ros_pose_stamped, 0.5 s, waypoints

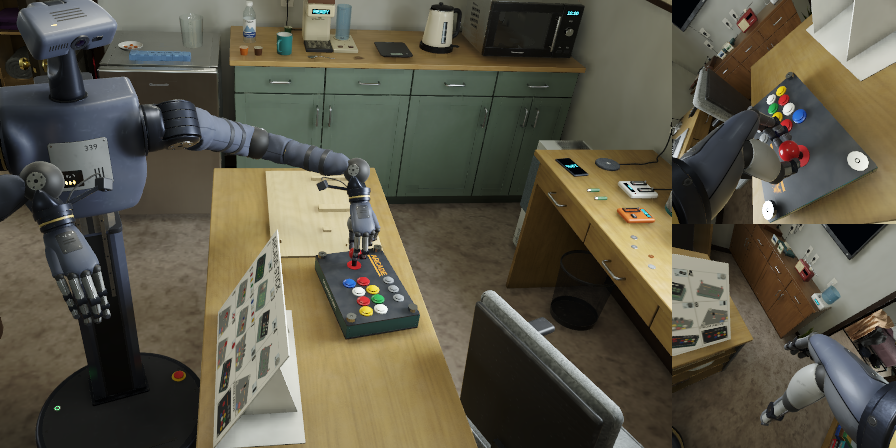R 500 -34 352, 0 0 -100, 97 26 0, 96, tips 15 -12 123, 21 106 124, 4 106 125, -13 107 122, -28 104 102. L 233 662 104, 0 0 -100, -99 16 0, 28, tips 21 -25 125, 25 -70 126, 5 -67 125, -10 -43 56, -22 -41 51. Base. Camera 1470 -32 1130, -74 38 -55, 41 91 7
right_pose: {position: {x: 0.4996, y: -0.0338, z: 0.3522}, orientation: {x: 0.608, y: 0.794, z: 0.001, w: 0.001}}
right_gripper: {position: 0.0960}
right_thumb: {thumb_x: 0.0149, thumb_y: -0.0121, thumb_z: 0.1231}
right_index: {index_x: 0.0211, index_y: 0.1057, index_z: 0.1242}
right_middle: {middle_x: 0.0040, middle_y: 0.1063, middle_z: 0.1253}
right_ring: {ring_x: -0.0125, ring_y: 0.1067, ring_z: 0.1216}
right_little: {little_x: -0.0281, little_y: 0.1044, little_z: 0.1022}
left_pose: {position: {x: 0.2327, y: 0.6616, z: 0.1035}, orientation: {x: 0.647, y: -0.762, z: 0.000, w: 0.002}}
left_gripper: {position: 0.0284}
left_thumb: {thumb_x: 0.0206, thumb_y: -0.0250, thumb_z: 0.1245}
left_index: {index_x: 0.0246, index_y: -0.0698, index_z: 0.1257}
left_middle: {middle_x: 0.0049, middle_y: -0.0669, middle_z: 0.1247}
left_ring: {ring_x: -0.0099, ring_y: -0.0430, ring_z: 0.0562}
left_little: {little_x: -0.0220, little_y: -0.0415, little_z: 0.0508}
base: {forward: 0.0000, left: 0.0000, turn_left: 0.000}

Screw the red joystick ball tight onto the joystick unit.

right_pose: {position: {x: 0.4997, y: -0.0340, z: 0.3522}, orientation: {x: 0.608, y: 0.794, z: 0.001, w: 0.001}}
right_thumb: {thumb_x: 0.0149, thumb_y: -0.0120, thumb_z: 0.1231}
left_pose: {position: {x: 0.2326, y: 0.6610, z: 0.1061}, orientation: {x: 0.698, y: -0.716, z: -0.001, w: -0.002}}
left_gripper: {position: 0.0405}
left_thumb: {thumb_x: 0.0166, thumb_y: -0.0191, thumb_z: 0.1244}
left_index: {index_x: 0.0235, index_y: -0.0746, index_z: 0.1257}
left_middle: {middle_x: 0.0059, middle_y: -0.0752, middle_z: 0.1247}
left_ring: {ring_x: -0.0099, ring_y: -0.0406, ring_z: 0.0626}
left_little: {little_x: -0.0210, little_y: -0.0393, little_z: 0.0572}
